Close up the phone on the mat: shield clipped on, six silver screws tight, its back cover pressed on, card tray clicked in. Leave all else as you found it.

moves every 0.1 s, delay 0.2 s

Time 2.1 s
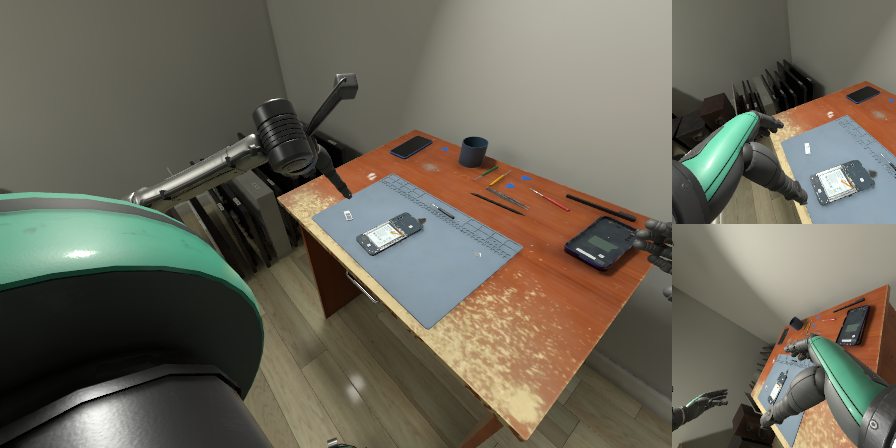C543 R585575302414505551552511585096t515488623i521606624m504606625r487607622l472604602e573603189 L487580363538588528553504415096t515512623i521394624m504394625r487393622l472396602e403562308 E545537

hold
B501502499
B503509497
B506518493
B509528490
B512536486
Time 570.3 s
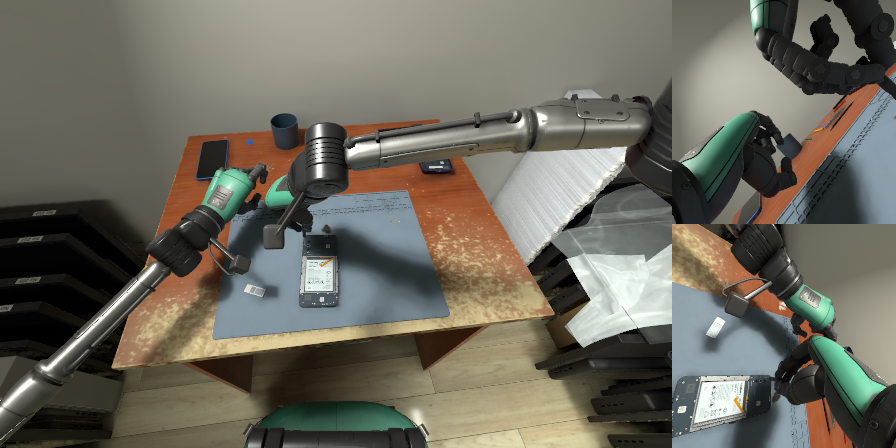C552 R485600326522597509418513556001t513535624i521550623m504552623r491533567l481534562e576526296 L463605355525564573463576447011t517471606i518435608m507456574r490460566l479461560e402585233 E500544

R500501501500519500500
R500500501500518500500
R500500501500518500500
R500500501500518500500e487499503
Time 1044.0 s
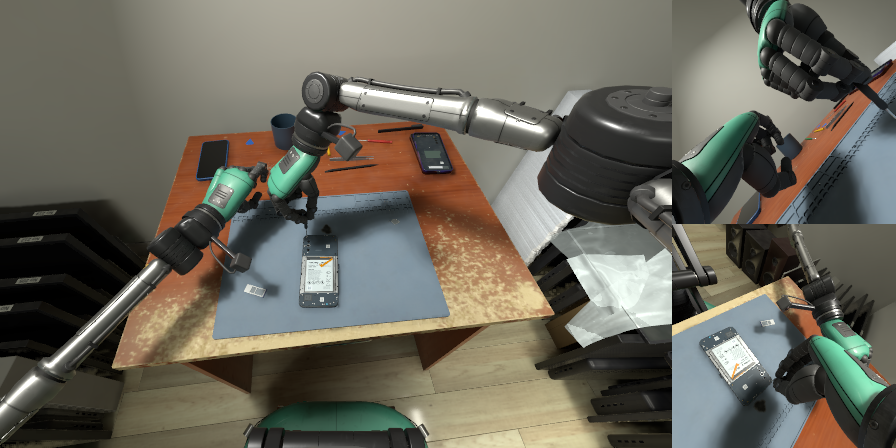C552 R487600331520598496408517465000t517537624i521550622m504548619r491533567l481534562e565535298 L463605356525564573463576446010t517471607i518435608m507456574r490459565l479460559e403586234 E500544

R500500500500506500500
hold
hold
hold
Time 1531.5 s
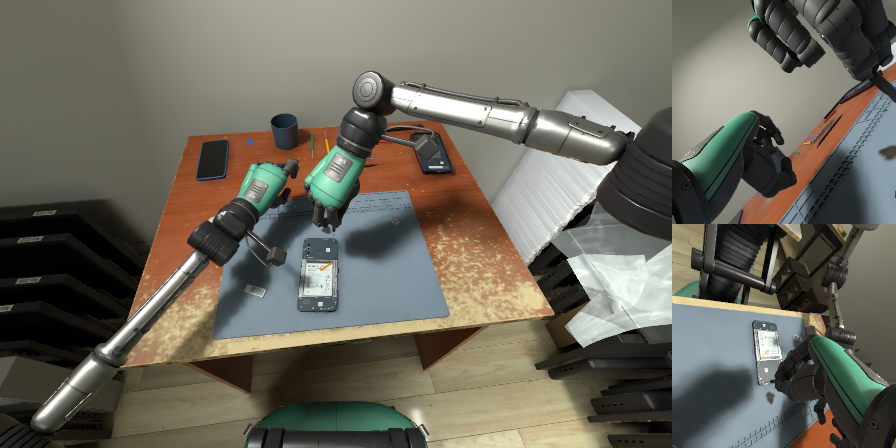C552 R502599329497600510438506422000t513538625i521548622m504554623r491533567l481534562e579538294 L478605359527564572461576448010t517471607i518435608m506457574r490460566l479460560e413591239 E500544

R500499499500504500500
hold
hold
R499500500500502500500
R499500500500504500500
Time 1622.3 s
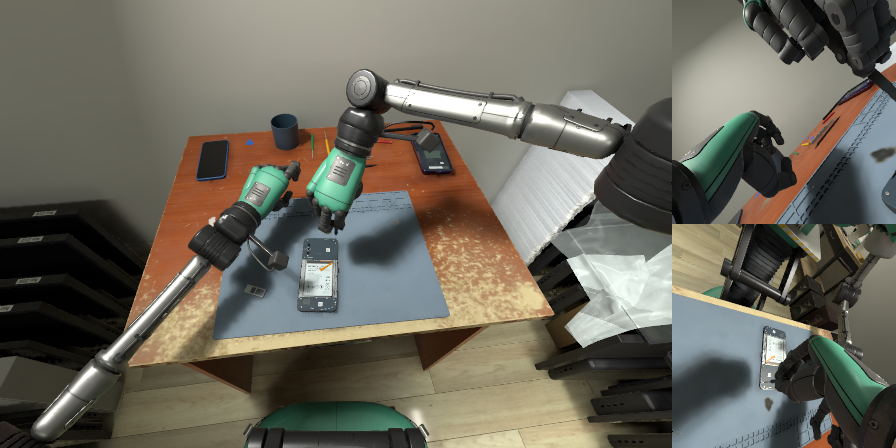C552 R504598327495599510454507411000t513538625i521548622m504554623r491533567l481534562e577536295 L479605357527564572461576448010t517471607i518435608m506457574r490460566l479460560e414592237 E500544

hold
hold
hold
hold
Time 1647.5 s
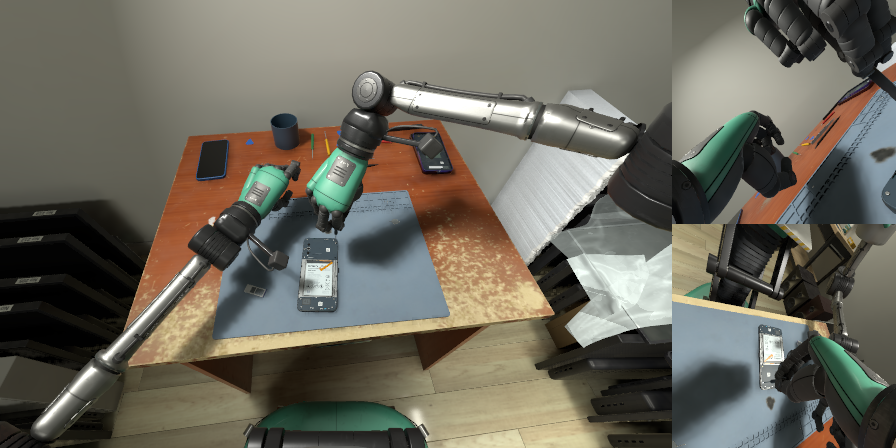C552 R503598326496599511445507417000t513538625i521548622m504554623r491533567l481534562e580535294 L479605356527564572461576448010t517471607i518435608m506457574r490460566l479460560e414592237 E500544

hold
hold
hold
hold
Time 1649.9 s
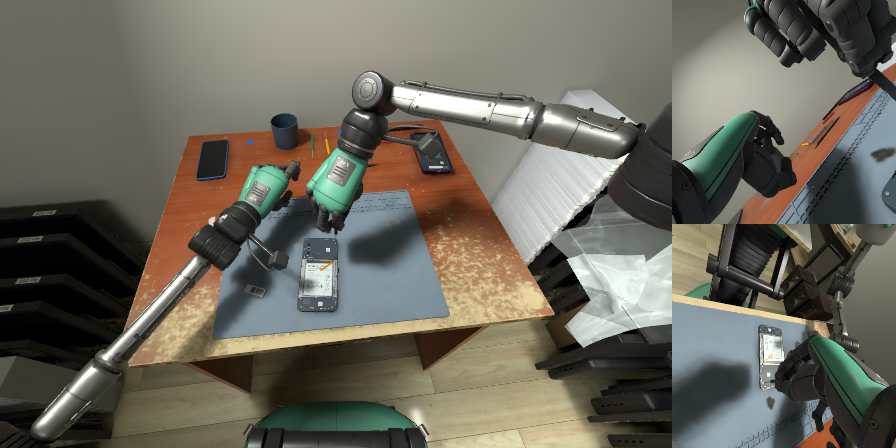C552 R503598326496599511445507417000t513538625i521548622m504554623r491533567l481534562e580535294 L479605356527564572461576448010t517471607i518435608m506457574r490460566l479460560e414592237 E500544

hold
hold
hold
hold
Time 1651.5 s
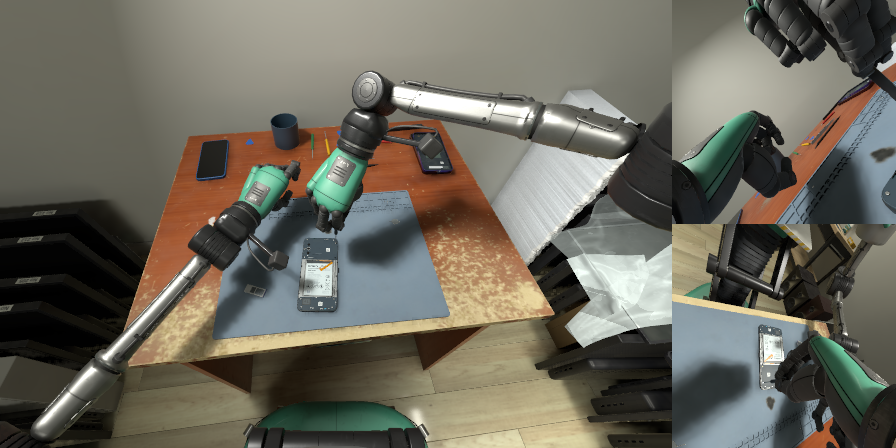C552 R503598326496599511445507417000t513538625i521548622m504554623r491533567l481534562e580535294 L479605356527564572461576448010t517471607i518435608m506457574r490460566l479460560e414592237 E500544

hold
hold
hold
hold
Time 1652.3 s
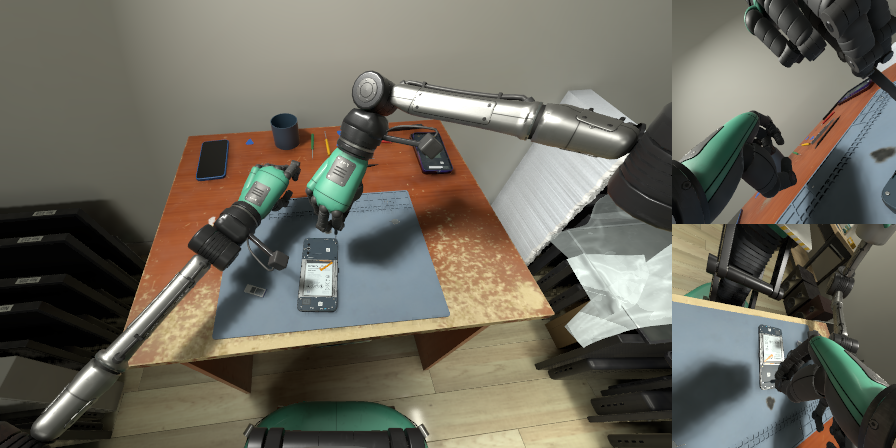C552 R503598327496599511445507417000t513538625i521548622m504554623r491533567l481534562e580535294 L479605356527564572461576448010t517471607i518435608m506457574r490460566l479460560e414592237 E500544

hold
hold
hold
hold
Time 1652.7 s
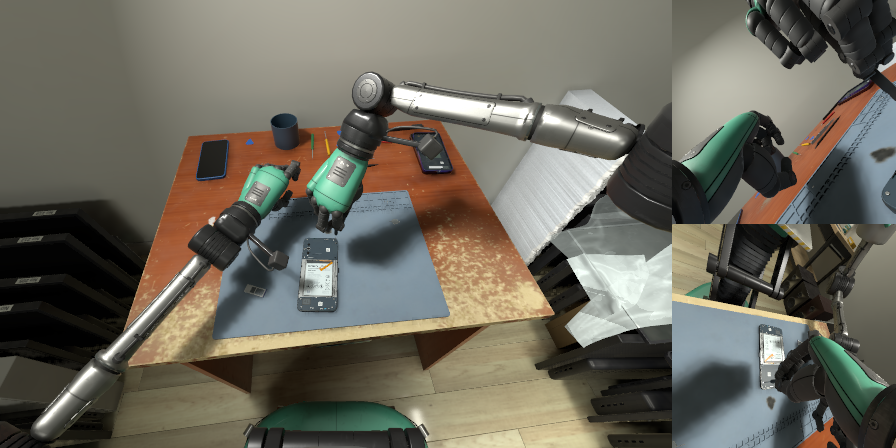C552 R503599327496599511445507417000t513538625i521548622m504554623r491533567l481534562e580536294 L479605356527564572461576448010t517471607i518435608m506457574r490460566l479460560e414592237 E500544

hold
hold
hold
hold
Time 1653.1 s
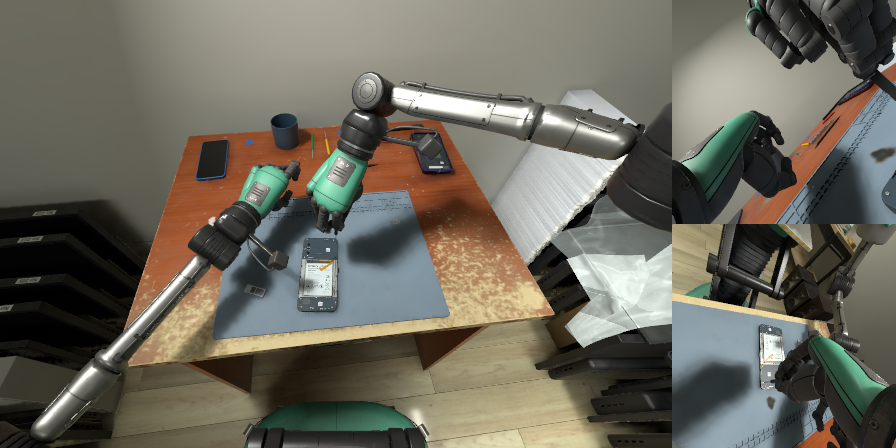C552 R503599327496599511445507417000t513538625i521548622m504554623r491533567l481534562e580536294 L479605356527564572461576448010t517471607i518435608m506457574r490460566l479460560e414592237 E500544

hold
hold
hold
hold
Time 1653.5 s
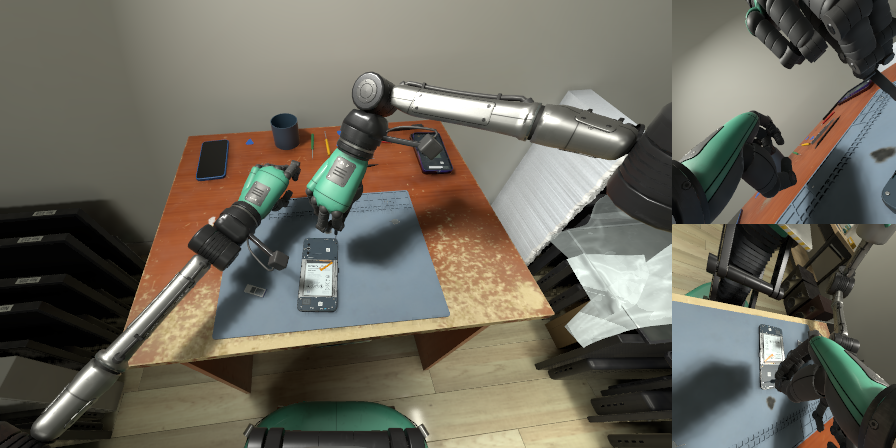C552 R503599327496599511445507417000t513538625i521548622m504554623r491533567l481534562e580536294 L479605356527564572461576448010t517471607i518435608m506457574r490460566l479460560e414592237 E500544

hold
hold
hold
hold
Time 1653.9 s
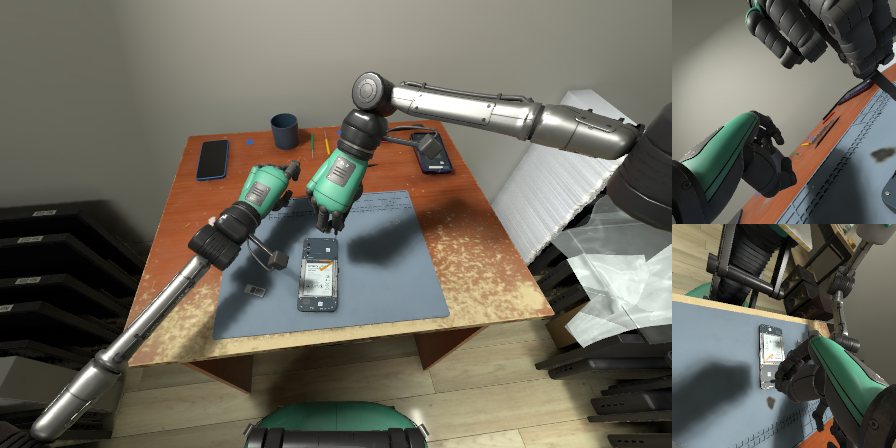C552 R503599327496599511445507417000t513538625i521548622m504554623r491533567l481534562e580536294 L479605356527564572461576448010t517471607i518435608m506457574r490460566l479460560e414592237 E500544

hold
hold
hold
hold
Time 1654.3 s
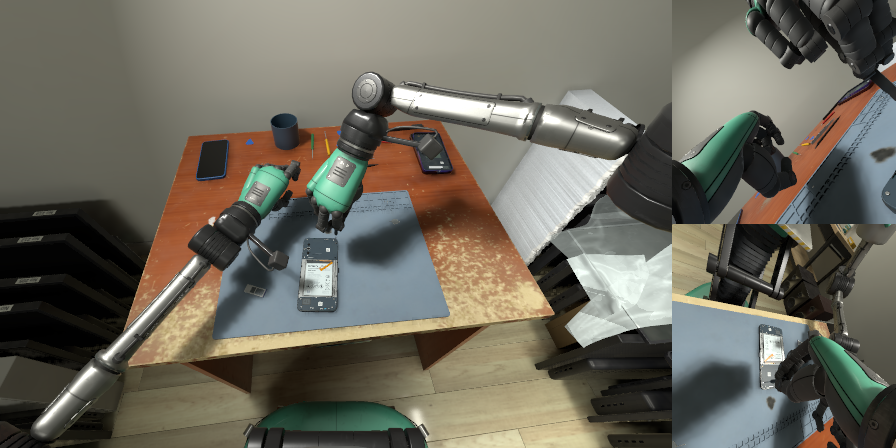C552 R503599327496599511445507417000t513538625i521548622m504554623r491533567l481534562e580536294 L479605356527564572461576448010t517471607i518435608m506457574r490460566l479460560e414592237 E500544

hold
hold
hold
hold
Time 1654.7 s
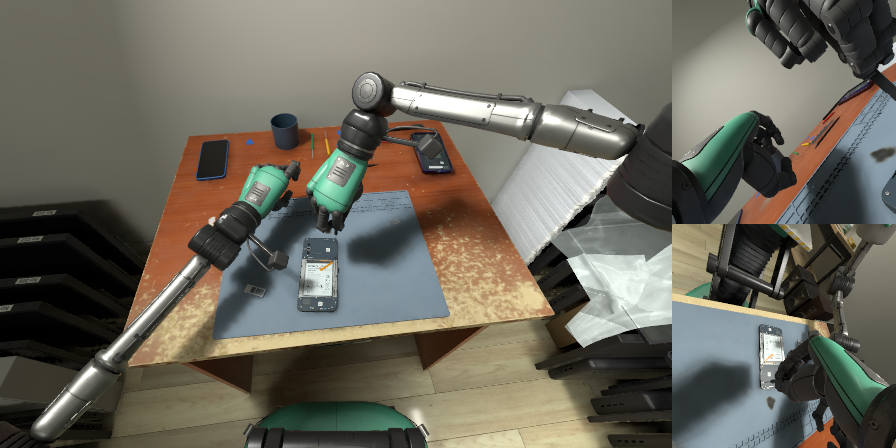C552 R503599327496599511445507417000t513538625i521548622m504554623r491533567l481534562e580536294 L479605356527564572461576448010t517471607i518435608m506457574r490460566l479460560e414592237 E500544

hold
hold
hold
hold
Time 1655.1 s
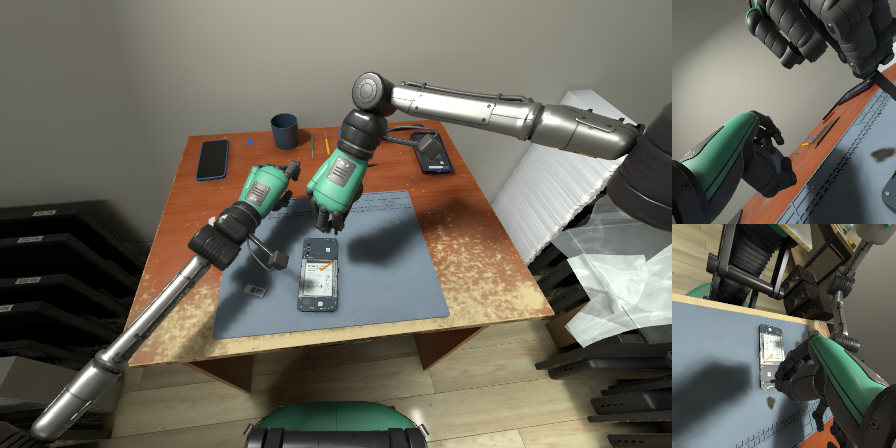C552 R503599327496599511445507417000t513538625i521548622m504554623r491533567l481534562e580536294 L479605356527564572461576448010t517471607i518435608m506457574r490460566l479460560e414592237 E500544

hold
hold
hold
hold
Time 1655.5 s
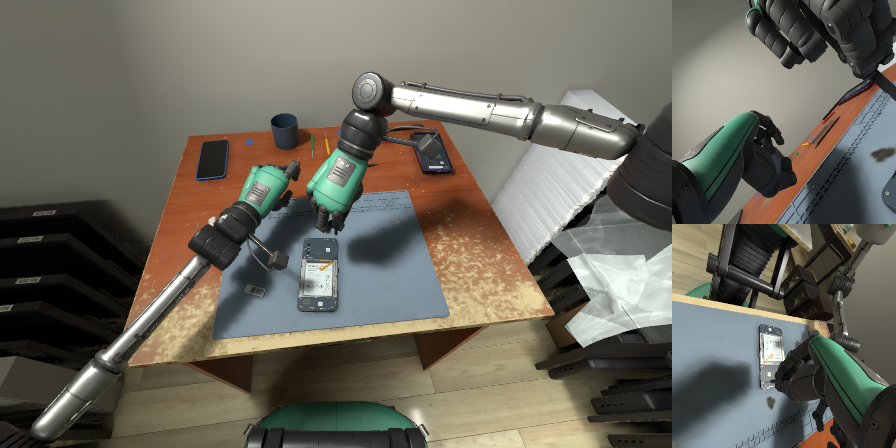C552 R503599327496599511445507417000t513538625i521548622m504554623r491533567l481534562e580536294 L479605356527564572461576448010t517471607i518435608m506457574r490460566l479460560e414592237 E500544

R500499500500503500500
R500499500500505500500
R500500499500508500500
R499500499499511500500
R499500499499512500500
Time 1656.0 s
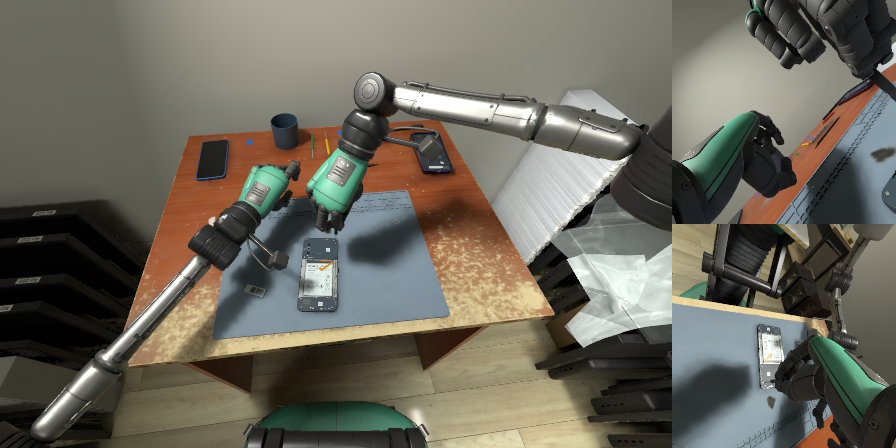C552 R503598327497599511440507421000t513538625i521548622m504554623r491533567l481534562e581536294 L479605356527564572461576448010t517471607i518435608m506457574r490460566l479460560e414592237 E500544

R499500500500512500500e509496497
R500500499500512500500
R499499499500512500500
R499500499500512500500
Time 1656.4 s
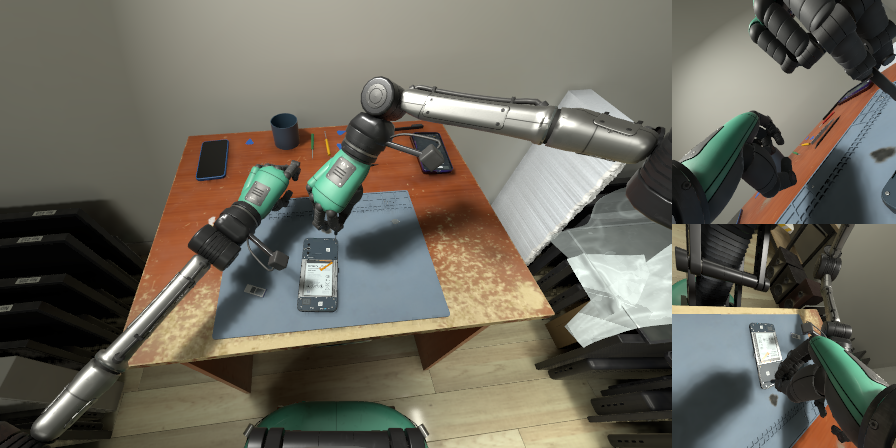C552 R503599326499599510426506433000t513538625i521548622m504554623r491533567l481534562e584535293 L479605356527564572461576448010t517471607i518435608m506457574r490460566l479460560e414592237 E500544

R499500500500512500500
R499500500500512500500
R500499500500512500500
R500499499500512500500
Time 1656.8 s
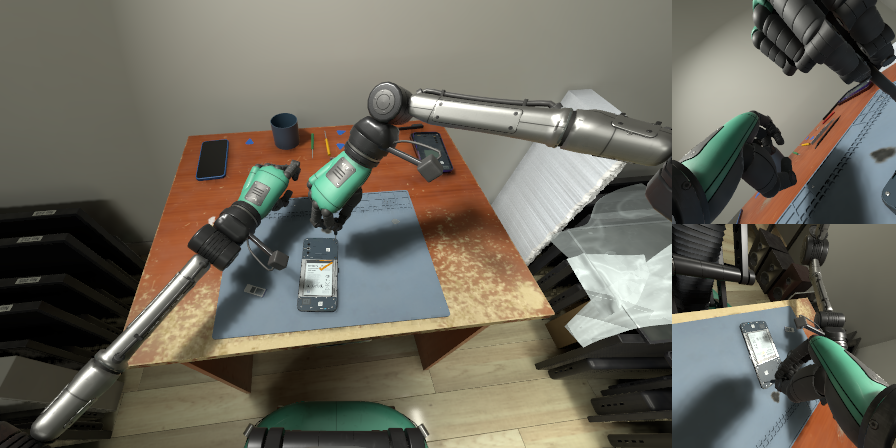C552 R503599326501599510417506445000t513538625i521548622m504554623r491533567l481534562e587534291 L479605356527564572461576448010t517471607i518435608m506457574r490460566l479460560e414592237 E500544

R499500499500512500500
R499500500500512500500e505494498
R499500500500512500500
R499500500500510500500
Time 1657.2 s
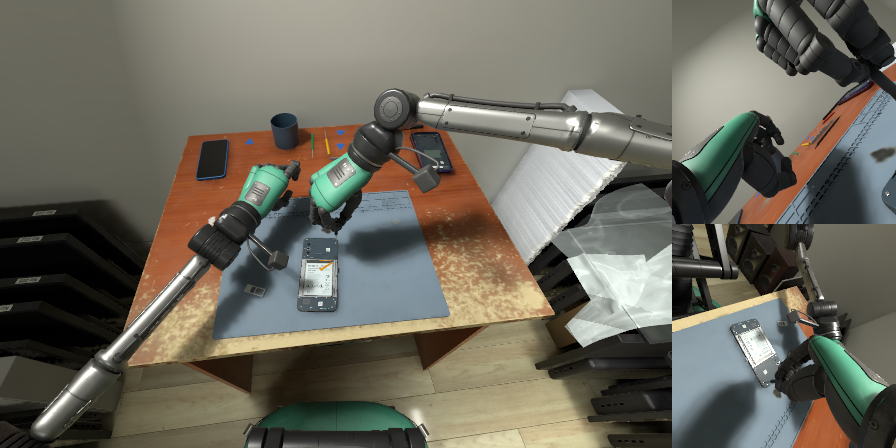C552 R502599326503599510409507460000t513538625i521548622m504554623r491533567l481534562e590533290 L479605356527564572461576448010t517471607i518435608m506457574r490460566l479460560e414592237 E500544

R500500499500507500500
R500499499500504500500
hold
hold
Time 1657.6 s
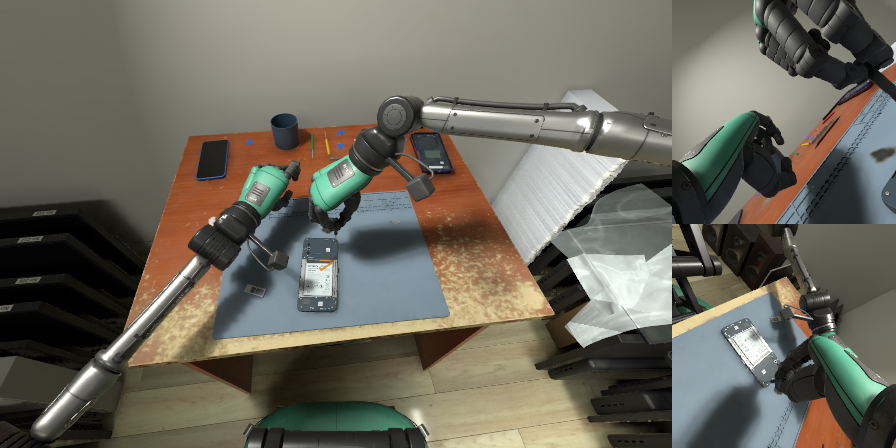C552 R502599326504599509405507470000t513538625i521548622m504554623r491533567l481534562e592532289 L479605357527564572461576448010t517471607i518435608m506457574r490460566l479460560e414592237 E500544

R500500500
hold
hold
R500500500500502500500
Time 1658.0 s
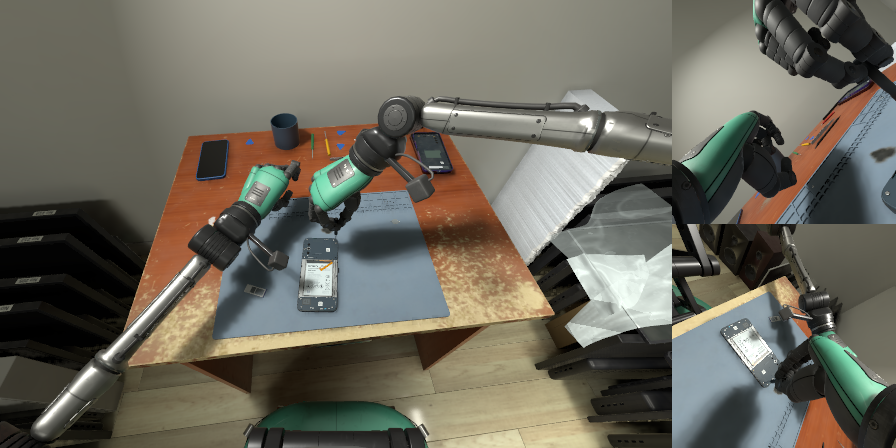C552 R502599326504599510405507471000t513538625i521548622m504554623r491533567l481534562e592532289 L479605356527564572461576448010t517471607i518435608m506457574r490460566l479460560e414592237 E500544

R500499500500503500500
R500499500500504500500
R500500500500504500500
R500500500500504500500
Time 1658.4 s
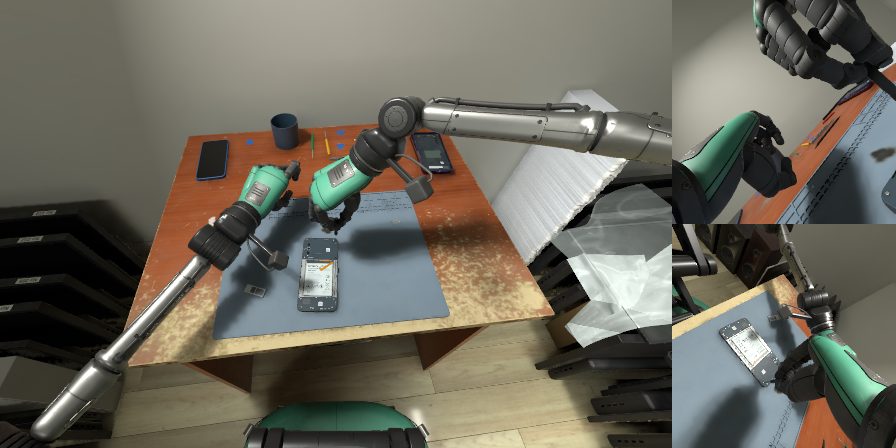C552 R502598326504599509404507474000t513538625i521548622m504554623r491533567l481534562e592532289 L479605356527564572461576448010t517471607i518435608m506457574r490460566l479460560e414592237 E500544

R500500500500503500500
hold
hold
hold
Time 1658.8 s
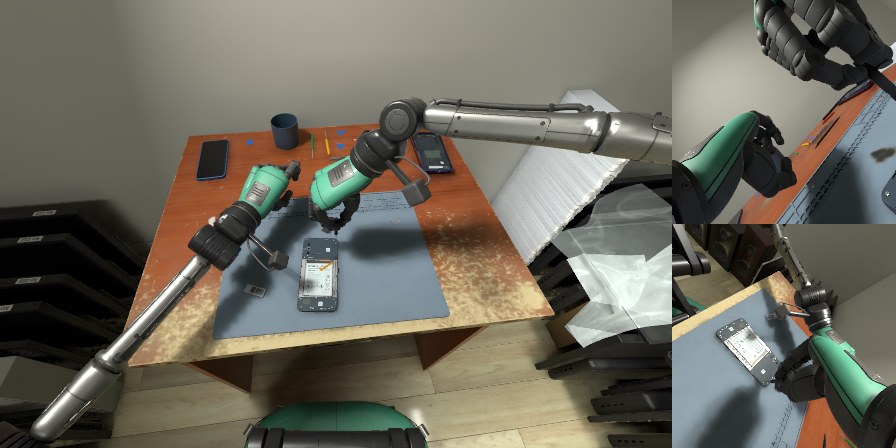C552 R502599326505599509403507478000t513538625i521548622m504554623r491533567l481534562e593531289 L479605356527564572461576448010t517471607i518435608m506457574r490460566l479460560e414592237 E500544

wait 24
R499500500500502500500
R499500500500505500500
R499499500500508500500
R499499500500510500500
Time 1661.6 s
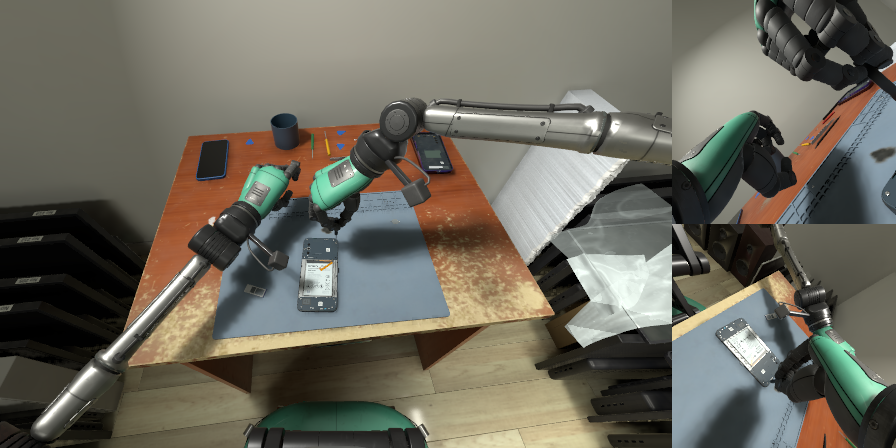C552 R502599326505599509402507481000t513538625i521548622m504554623r491533567l481534562e593531289 L479605356527564572461576448010t517471607i518435608m506457574r490460566l479460560e414592237 E500544

R499500500500511500500
R499500500500512500500
R499500500500512500500e502491499
R499500500500512500500
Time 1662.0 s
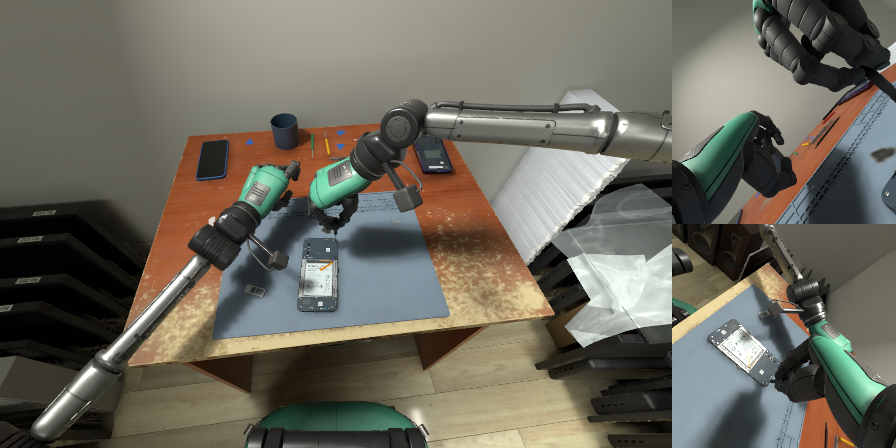C552 R502599326506599508400507493000t513538625i521548622m504554623r491533567l481534562e594530288 L479605356527564572461576448010t517471607i518435608m506457574r490460566l479460560e414592237 E500544

R499500500500512500500
R500500500500512500500
R500500500500511499500
R499500500500511499500
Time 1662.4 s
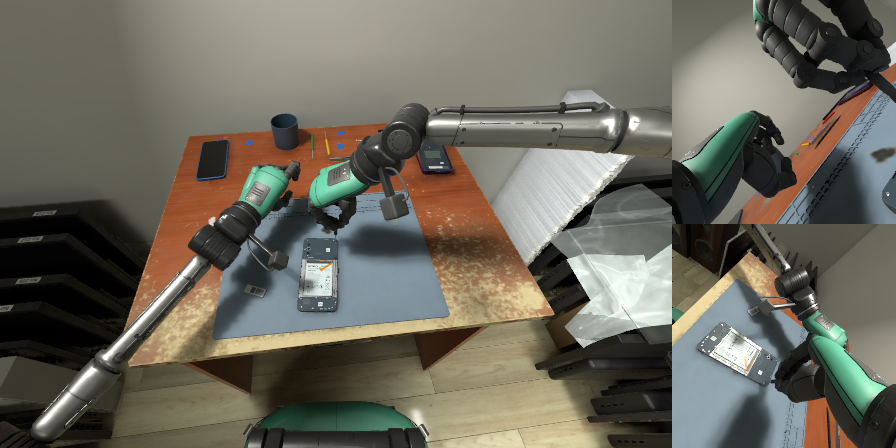C552 R501599326508599507401507513000t513538625i521548622m504554623r491533567l481534562e595527288 L479605357527564572461576448010t517471607i518435608m506457574r490460566l479460560e414592237 E500544

R499500500500511500500
R499499500500512500500
R500500501500512500500
R499500500500511500500
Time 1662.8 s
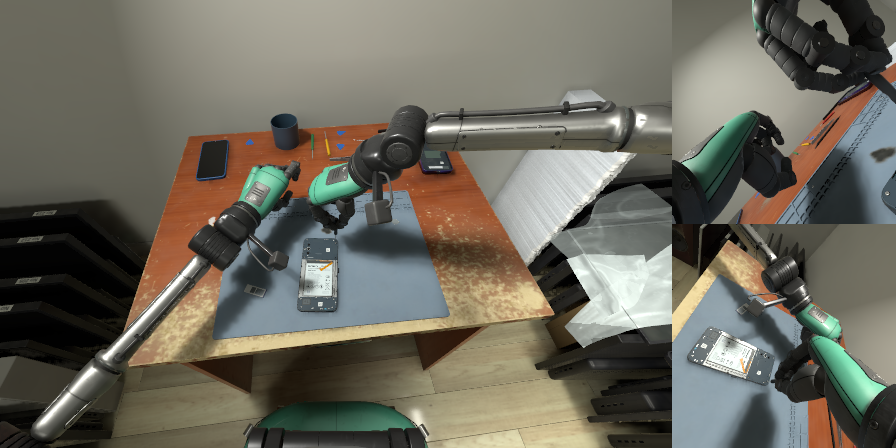C552 R501599326509599505404507526000t513538625i521548622m504554623r491533567l481534562e595525288 L479605357527564572461576448010t517471607i518435608m506457574r490460566l479460560e414592237 E500544

R499500500500509500500
R499499500500507500500e498495501
hold
R500499500
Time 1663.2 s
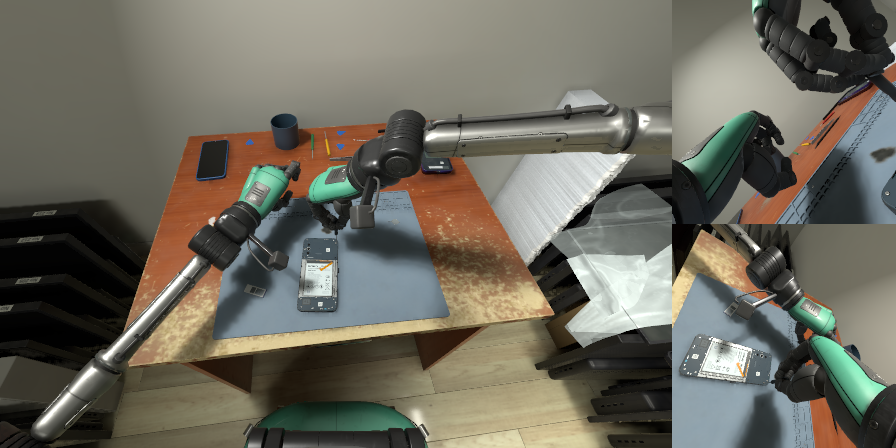C552 R501599326510599504409507541000t513538625i521548622m504554623r491533567l481534562e594524288 L479605357527564572461576448010t517471607i518435608m506457574r490460566l479460560e414592237 E500544

hold
hold
hold
R500499500
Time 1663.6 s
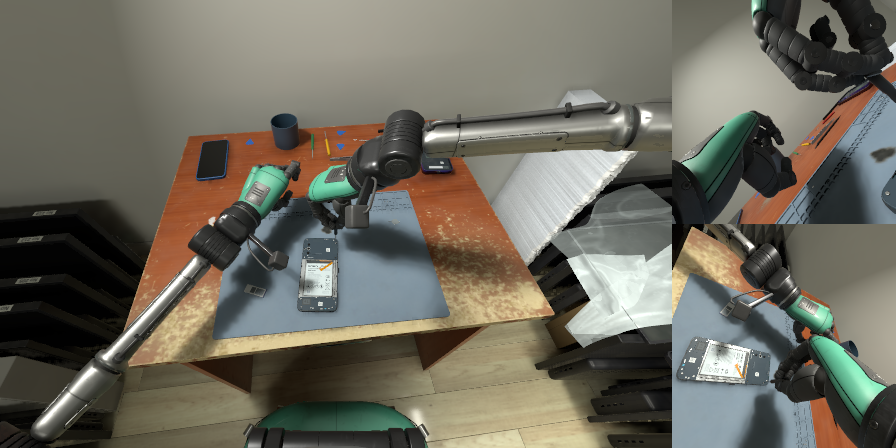C552 R501599326510599504409507541000t513538625i521548622m504554623r491533567l481534562e594523288 L479605357527564572461576448010t517471607i518435608m506457574r490460566l479460560e414592237 E500544

hold
R500498499
hold
R500498500
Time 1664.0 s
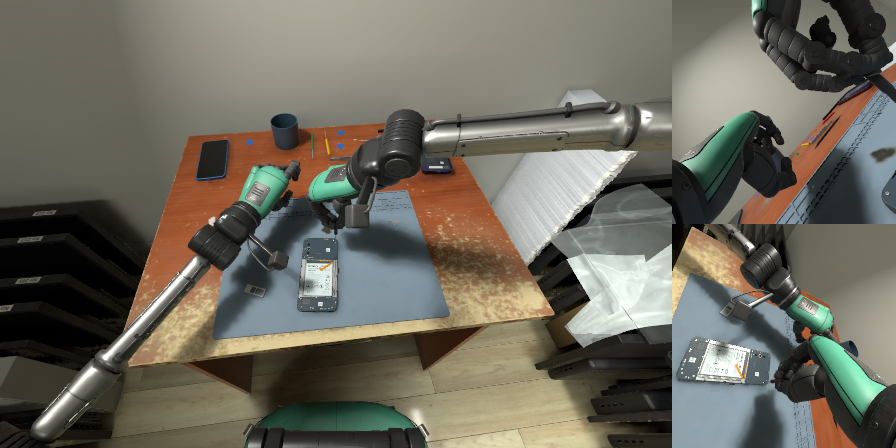C552 R501599326510599504409507541000t513538625i521548622m504554623r491533567l481534562e594523288 L479605357527564572461576448010t517471607i518435608m506457574r490460566l479460560e414592237 E500544

hold
hold
hold
R501500499501498500500
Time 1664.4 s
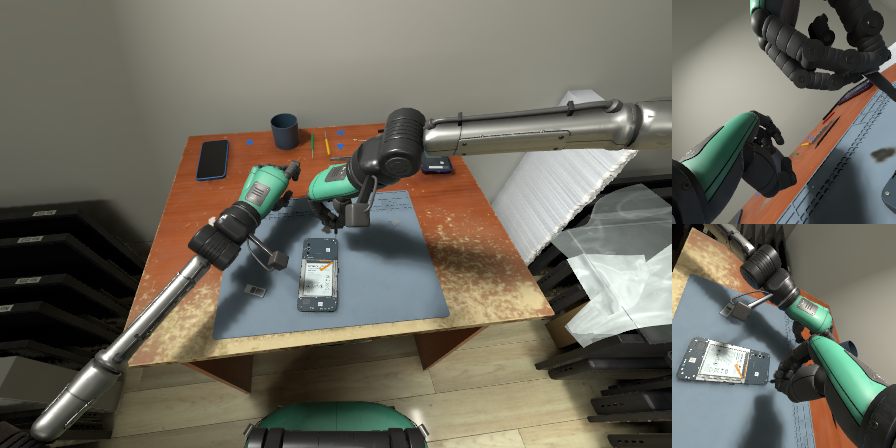C552 R501598326510599504409507541000t513538625i521548622m504554623r491533567l481534562e594523288 L479605357527564572461576448010t517471607i518435608m506457574r490460566l479460560e414592237 E500544

R501499498501493500500
R502499498501484500500
R502499499500475500500
R502500499500466500500
R503500500500459501500e497527502
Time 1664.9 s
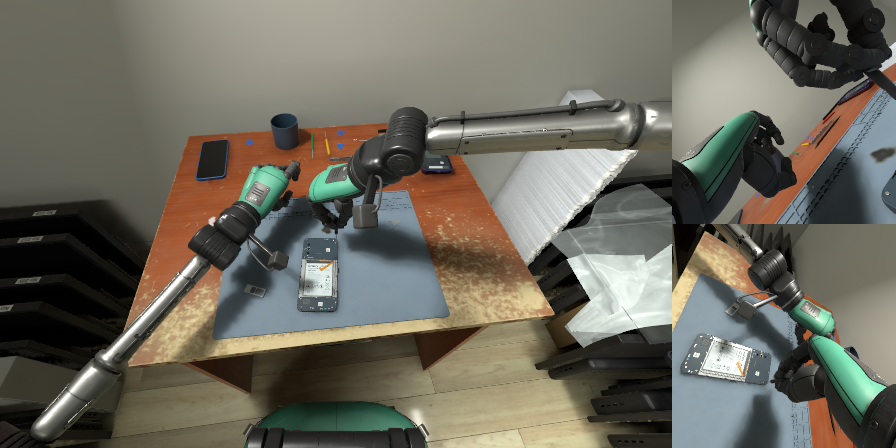C552 R502598326509599506403507523000t513538625i521548622m504554623r491533567l481534562e595524288 L479605356527564572461576448010t517471607i518435608m506457574r490460566l479460560e414592237 E500544

R503500500500454501500
R504500500500451501500
R503499501501449501500
R503500501501449501500e468508514
